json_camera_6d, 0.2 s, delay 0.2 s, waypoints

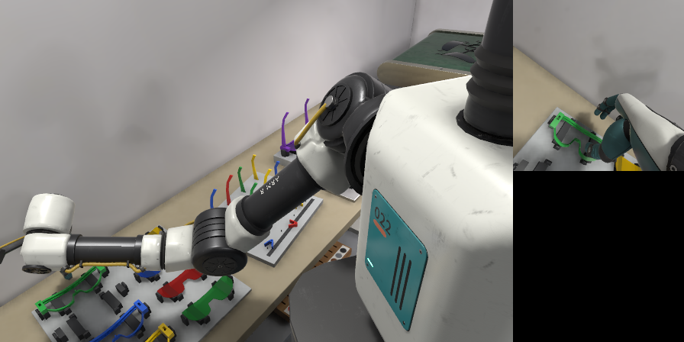R -441 215 816, 9 82 56, -75 -32 58, 53, tips 15 13 124, 24 81 126, 6 81 125, -10 40 66, -21 39 60. Base. Camera 697, -9 -82 -56
{"arm": {"position": [-0.441, 0.215, 0.816], "rotation": [-0.657, 0.476, -0.584, -0.748, -0.317, 0.583], "gripper": 0.053, "thumb": [0.015, 0.013, 0.124], "index": [0.024, 0.081, 0.126], "middle": [0.006, 0.081, 0.125], "ring": [-0.010, 0.040, 0.066], "little": [-0.021, 0.039, 0.060]}, "base": [0.000, 0.000, 0.000]}

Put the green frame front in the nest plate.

{"arm": {"position": [-0.437, 0.255, 0.842], "rotation": [-0.654, 0.476, -0.588, -0.751, -0.320, 0.577], "gripper": 0.054, "thumb": [0.015, 0.012, 0.124], "index": [0.024, 0.081, 0.126], "middle": [0.006, 0.081, 0.125], "ring": [-0.010, 0.040, 0.066], "little": [-0.021, 0.039, 0.058]}, "base": [0.000, 0.000, 0.000]}
